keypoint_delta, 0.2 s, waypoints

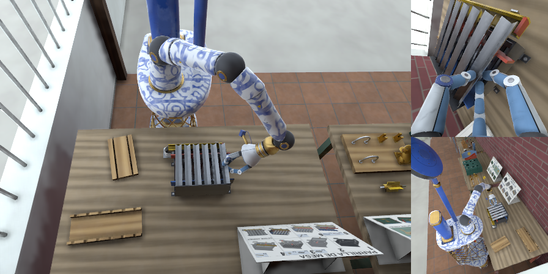R 147 984 417, -72 68 -11, 69 73 -2, 14, tips 0 -16 146, 13 7 146, -13 7 147. Base. Camera 1114, 5 87 48, 100 -6 0

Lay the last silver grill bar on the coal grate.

R504496501493493500509508499t500491501i506504500m494504500 B500500500
